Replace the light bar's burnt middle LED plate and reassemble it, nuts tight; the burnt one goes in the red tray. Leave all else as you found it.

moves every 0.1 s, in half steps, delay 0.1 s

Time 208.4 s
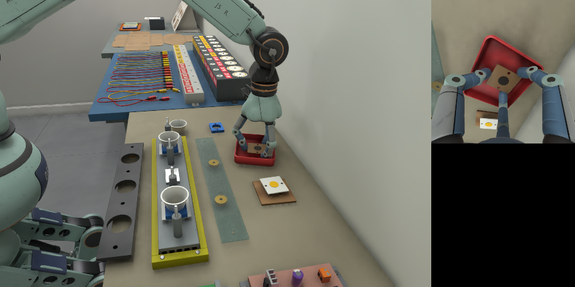C532 R527601407499600500599501486052t500468647i532518646m471517647e452493404

Rt500496500i503502500m497502500
hold
Rt500497500i501500500
Rt500498500i499499500m499501500
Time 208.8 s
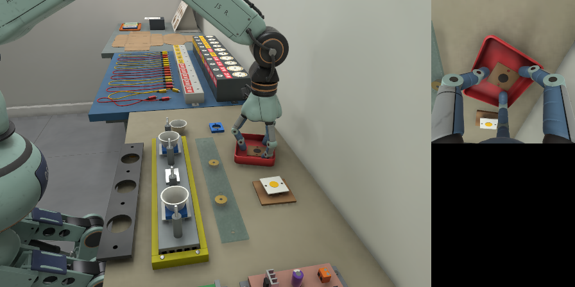C532 R527601407499600500599501486059t500463647i534520646m468518647e452493404

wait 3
R500492500
R500482500
R500464500
R499452498t500496500i503502500m496502500
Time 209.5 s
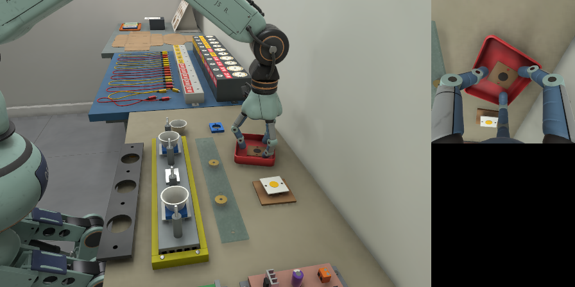C532 R527598407500600500599500486059t500462647i533519646m468519647e451491403

R501452493500492500500
R502462486500478500500
R502478474500458500500
R503492462498440501500
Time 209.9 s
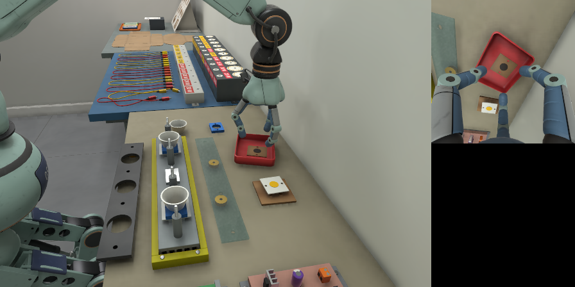C532 R527588405500600500600500497066t500459647i535521646m464521647e449487402

R506500450498424501500
R507502447498416501500
R507500443500414500500
R505500444500412500500
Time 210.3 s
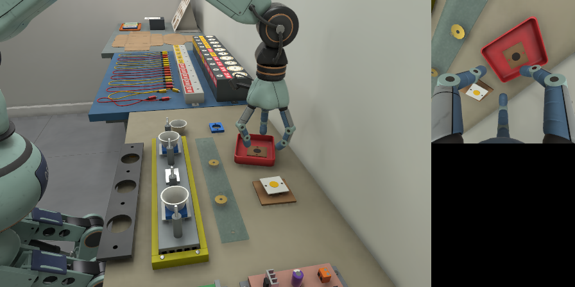C532 R528588394499600500585501553067t500459647i536521646m464521647e450488397

R506500445498412501500
R506502445497412499500
R506508445499414498500
R504514446498418501500
